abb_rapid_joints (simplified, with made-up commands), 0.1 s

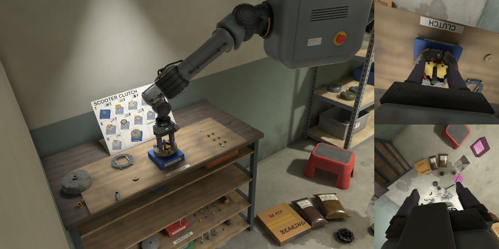R joints -46 124 18 98 -55 18 123, 453 -486 361, 0 0 -100, 0 -100 0, 94. L joints -44 58 18 94 -60 -25 91, 191 563 105, 0 0 -100, -37 93 0, 54. Torso joints 649. Base. Camera -985 657 899, 85 -15 -50, -21 -98 -7
T_ROB_R: MoveAbsJ [-45.7,123.8,18.5,98.1,-55.0,18.4,122.7], v10, fine, tool0;
T_ROB_R: g_MoveTo 94.0;
T_ROB_L: MoveAbsJ [-44.0,57.6,17.6,93.7,-60.3,-24.6,91.3], v10, fine, tool0;
T_ROB_L: g_MoveTo 53.5;
Set_torso [649.3];
Set_base [0.0,0.0,0.0];

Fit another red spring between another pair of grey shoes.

T_ROB_L: g_MoveTo 58.5;
